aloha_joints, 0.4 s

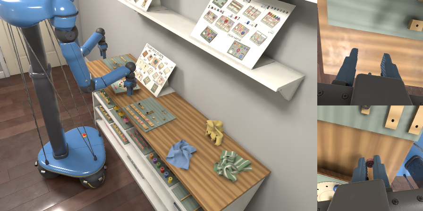R joints -18 6 101 -1 -107 66, 451 -97 869, 0 -1 -100, -74 -67 0, 15. L joints 45 1 113 1 -110 -31, 336 472 904, 6 4 -100, 25 -97 -3, 44. Torso joints 730. Base. Camera 117 -1449 1862, 31 73 -61, 94 -32 10
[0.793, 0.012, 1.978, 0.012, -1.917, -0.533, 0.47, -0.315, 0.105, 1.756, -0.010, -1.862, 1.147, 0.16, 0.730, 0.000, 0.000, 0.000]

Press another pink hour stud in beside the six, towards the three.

[0.794, 0.012, 1.978, 0.013, -1.917, -0.534, 0.47, -0.538, 0.159, 1.687, 0.000, -1.843, 1.415, 0.00, 0.730, 0.000, 0.000, 0.000]
